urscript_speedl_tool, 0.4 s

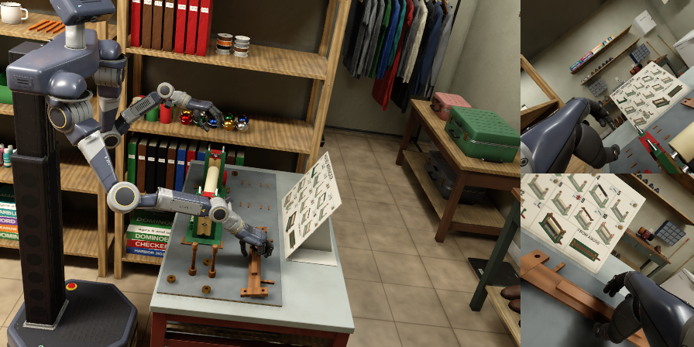R 135 1065 1446, 18 98 11, 98 -18 0, 56, tips 15 12 124, 23 82 125, 6 82 125, -10 40 66, -22 39 60. L -80 824 1946, 57 82 -11, -80 58 15, 41, tips 15 -19 124, 23 -74 125, 6 -74 125, -10 -40 66, -21 -40 59. Base. Camera 1114, 7 46 89, 99 -14 0

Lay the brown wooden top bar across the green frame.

speedl(in_tool([-0.005, -0.008, 0.045, 0.00, 0.00, 0.00]), a=5) # right
rq_move(170) # right
set_thumb([0.000, 0.033, 0.000]) # right
set_index([0.000, -0.030, 0.000]) # right
set_middle([0.000, -0.032, 0.000]) # right
set_ring([0.000, 0.000, 0.000]) # right
set_little([0.000, 0.000, 0.000]) # right
speedl(in_tool([0.000, 0.000, 0.000, 0.00, 0.00, 0.00]), a=5) # left
rq_move(148) # left
set_thumb([0.000, 0.000, 0.000]) # left
set_index([0.000, 0.000, 0.000]) # left
set_middle([0.000, 0.000, 0.000]) # left
set_ring([0.000, 0.000, 0.000]) # left
set_little([0.000, 0.000, 0.000]) # left
set_base([0.000, 0.000, 0.000])
